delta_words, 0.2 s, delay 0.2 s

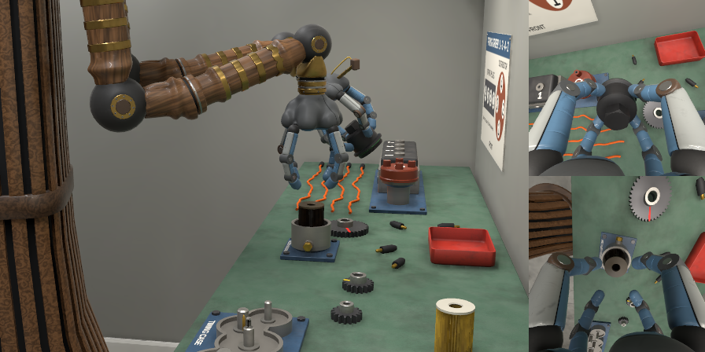R 101 332 1528, 1 100 -1, 71 -1 -71, 80, tips 0 -50 179, 49 0 179, 0 49 179, -49 0 179. L 236 284 1806, 65 76 -6, 32 -34 -88, 63, tips 0 41 178, 42 0 178, 0 -42 178, -41 0 178. Base. Camera 500, 0 21 98, 100 0 0

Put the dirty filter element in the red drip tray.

R left 1 down 7 away 2 tipaway 1 tipleft 1 open 1i500500500m500500500r500500500 L near 1 close 14t500480491i469501486m500530486r531500485 B500500500
